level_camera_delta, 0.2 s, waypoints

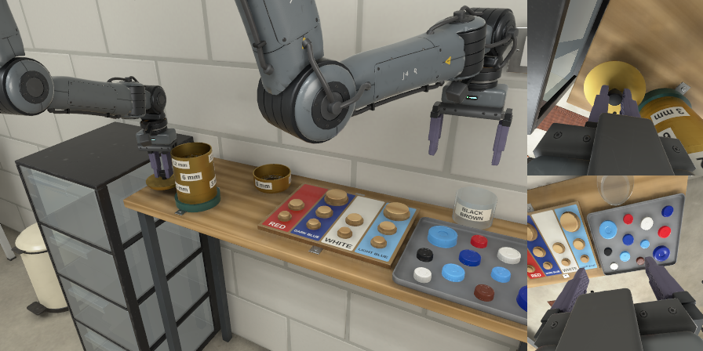R 346 318 688, 0 100 0, 85 0 -53, 94. L -308 487 1026, 1 100 0, 98 0 -21, 23. Base. Camera 541, -3 45 89, 100 6 0

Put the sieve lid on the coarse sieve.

R500499500 L500448500500500500477 B500500500
